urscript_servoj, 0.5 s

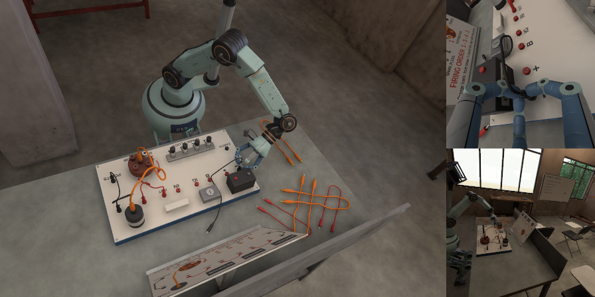R joints -30 28 95 -58 80 -69, 483 58 68, 17 -79 -59, -54 42 -73, 6, tips 0 -9 129, 13 9 131, -9 2 130. Torso joints 128. Base. Camera 1020 -379 1047, -52 33 -79, 43 90 10
servoj([-0.5165, 0.4901, 1.6516, -1.0039, 1.3979, -1.2086])
rq_move(243)
set_thumb([0.000, -0.009, 0.129])
set_index([0.013, 0.009, 0.131])
set_middle([-0.009, 0.002, 0.130])
set_torso([0.128])
set_base([0.000, 0.000, 0.0000])

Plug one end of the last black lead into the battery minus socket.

servoj([-0.5155, 0.5017, 1.6569, -1.0070, 1.3883, -1.1955])
rq_move(255)
set_thumb([0.000, -0.001, 0.124])
set_index([-0.005, -0.002, 0.116])
set_middle([0.007, 0.000, 0.118])
set_base([0.000, 0.000, 0.0001])
